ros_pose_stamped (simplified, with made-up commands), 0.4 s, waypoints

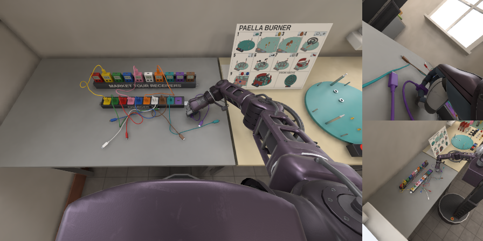R 459 -43 811, -12 44 -89, -44 78 44, 0, tips 14 28 91, 16 45 93, 6 37 53, -9 35 48, -18 35 43. Base. Head 0 63. Camera 115 -2 1434, 45 0 -89, 0 -100 0
pose: {position: {x: 0.4587, y: -0.0433, z: 0.8109}, orientation: {x: 0.233, y: -0.944, z: -0.234, w: 0.006}}
gripper: {position: 0.0005}
thumb: {thumb_x: 0.0145, thumb_y: 0.0283, thumb_z: 0.0907}
index: {index_x: 0.0158, index_y: 0.0455, index_z: 0.0928}
middle: {middle_x: 0.0057, middle_y: 0.0373, middle_z: 0.0528}
ring: {ring_x: -0.0086, ring_y: 0.0347, ring_z: 0.0476}
little: {little_x: -0.0183, little_y: 0.0353, little_z: 0.0433}
base: {forward: 0.0000, left: 0.0000, turn_left: 0.000}
head: {pan: -0.001, tilt: 1.099}

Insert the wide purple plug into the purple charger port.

pose: {position: {x: 0.4590, y: -0.0478, z: 0.8102}, orientation: {x: 0.223, y: -0.945, z: -0.238, w: 0.008}}
gripper: {position: 0.0000}
thumb: {thumb_x: 0.0153, thumb_y: 0.0360, thumb_z: 0.0875}
index: {index_x: 0.0174, index_y: 0.0380, index_z: 0.0882}
middle: {middle_x: 0.0057, middle_y: 0.0369, middle_z: 0.0534}
ring: {ring_x: -0.0087, ring_y: 0.0348, ring_z: 0.0476}
little: {little_x: -0.0179, little_y: 0.0348, little_z: 0.0435}
base: {forward: 0.0000, left: 0.0001, turn_left: 0.000}
head: {pan: 0.002, tilt: 1.098}
